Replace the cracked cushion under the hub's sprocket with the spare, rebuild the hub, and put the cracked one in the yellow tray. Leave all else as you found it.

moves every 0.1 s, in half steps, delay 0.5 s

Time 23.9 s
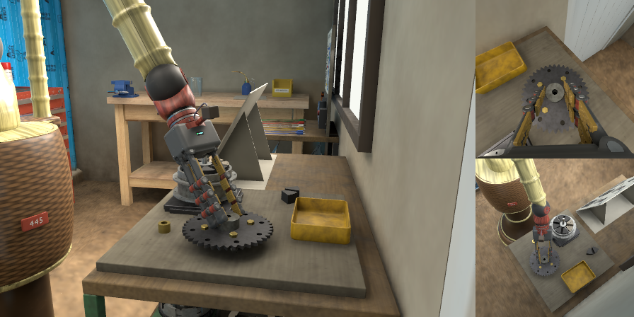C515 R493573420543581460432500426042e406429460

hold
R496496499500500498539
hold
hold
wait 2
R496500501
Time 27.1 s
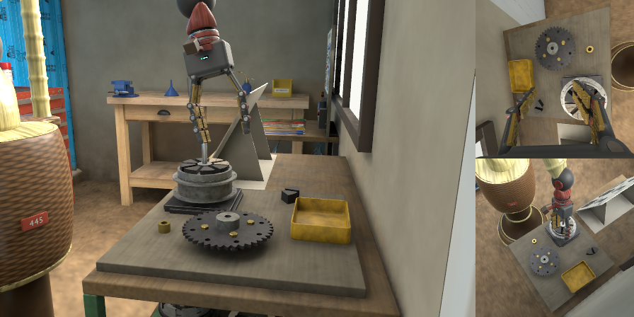C515 R492541452522596480406526521082e401400470

R496572531514542510500
R495566517509530506500
R495548507507518503500
R496526503504508501500
hold
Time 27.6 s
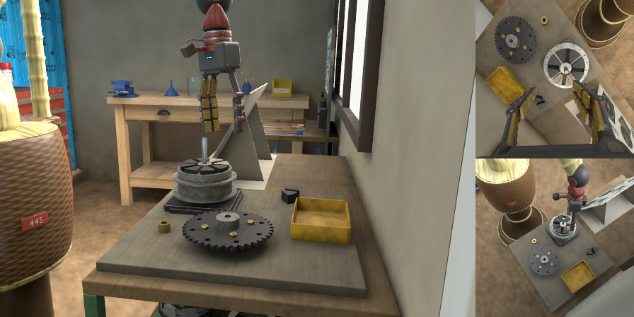C515 R491542473507600493436510576082e407403475

hold
hold
R498498498
R499502496
R501506494500502500500
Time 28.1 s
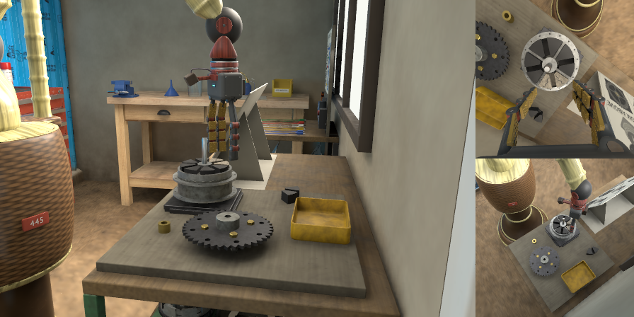C515 R491557478500600500455500590082e418411475

R501508496
R498508498
R496508501
R496508499
R498506498
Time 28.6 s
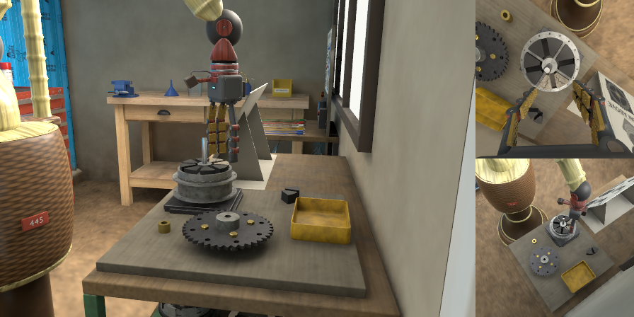C515 R491558478500600500456500590082e418412475

hold
hold
hold
R496496501500500498479
hold
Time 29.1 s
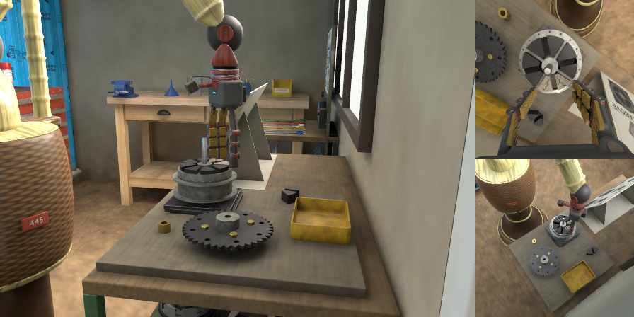C515 R491561477500600500456500590082e420413475

hold
R498496498
hold
hold
hold
hold
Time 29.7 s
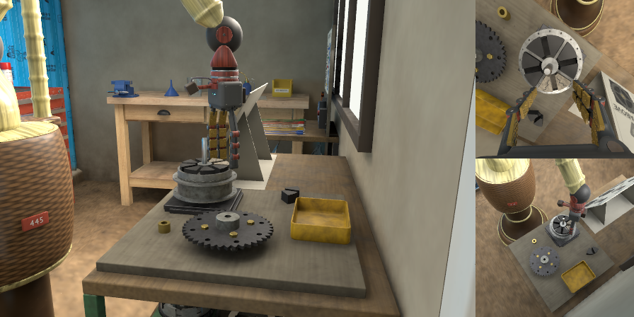C515 R491561477501600500456500590082e420413475

hold
hold
R498494498
R498484498
R498470500
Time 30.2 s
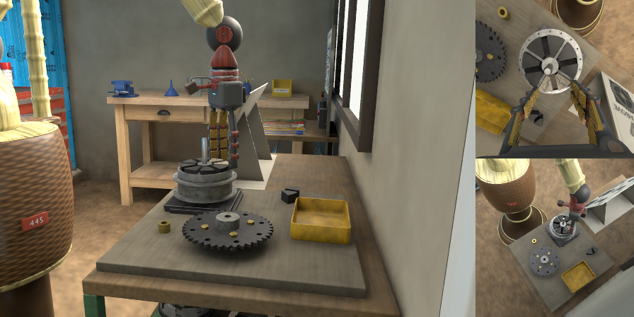C515 R491561477501600500456500590071e420413475

R496456501
R501450496500504500500
R517454483500512502500
R538468466500520502500
R560484450500524500500
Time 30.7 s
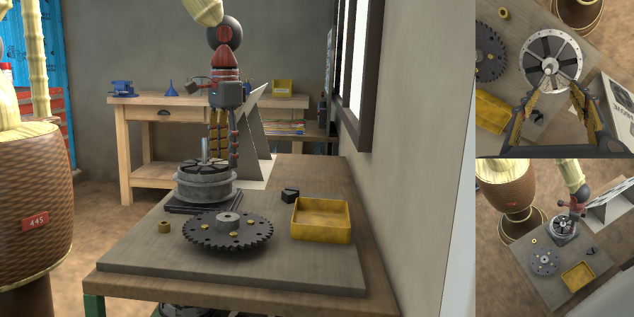C515 R491560477501600500456500590069e420413475

R574494437500526500500
R577502432500528500500
R578506430498528498500
R579510432498526498500
R579516432499526496500
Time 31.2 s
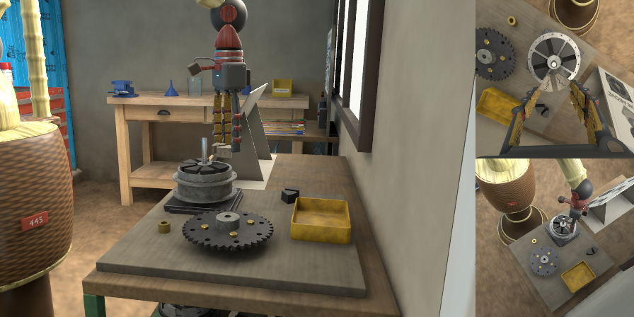C515 R495551474500600500463500593069e417410473

R581520432499526496500
R577526432500524498500
R577528433498526498500
R570534440498526498500
R560536450499524496500
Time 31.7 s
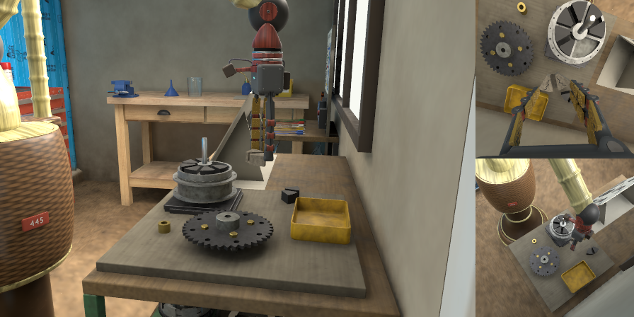C515 R515552457499600500486500599069e430421465

R542534464499518496500
R523526479499514496500
R508516490500508498500
hold
hold
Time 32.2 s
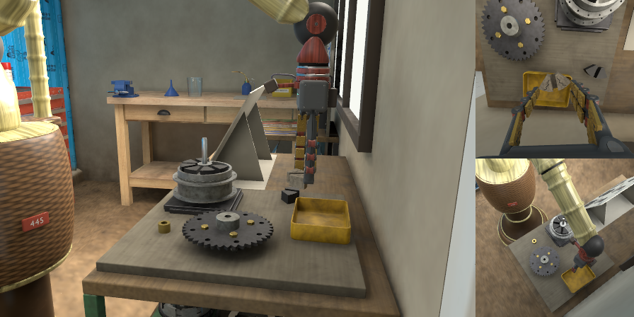C515 R536560440499600500510500600069e444439456

R496496501
hold
hold
R497504496
R497512494
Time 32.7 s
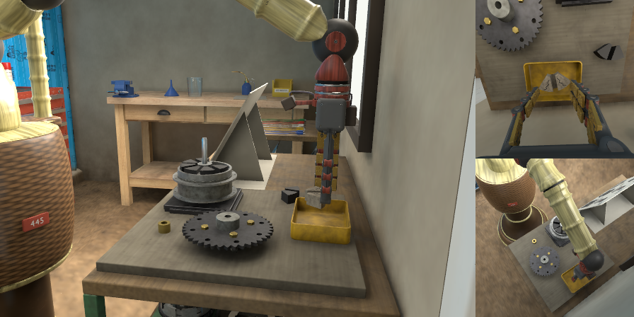C515 R543566435500600500520500598069e449449453

R497526494
R497536496
R498538498
R496532501
R498518500
